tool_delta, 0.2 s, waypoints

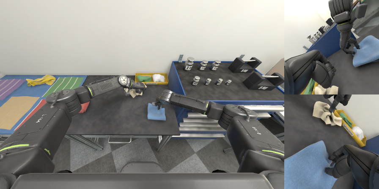R 123 620 391, 3 98 -20, -14 21 97, 12, tips 13 24 105, 21 47 106, 6 49 106, -8 35 54, -18 34 48. L 5 540 464, 23 97 7, -92 24 -30, 0, tips 18 -37 68, 14 -40 105, 6 -37 63, -9 -34 55, -19 -33 50. Base. Head 0 50. Camera 1446, 0 77 64, 100 0 0

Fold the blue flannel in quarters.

R500500500498500500519t500497500i498516497m499513499r500500501l500500501 L500501500t500500500i500500500m500500500r500500500l500500500 B500500500 E501500
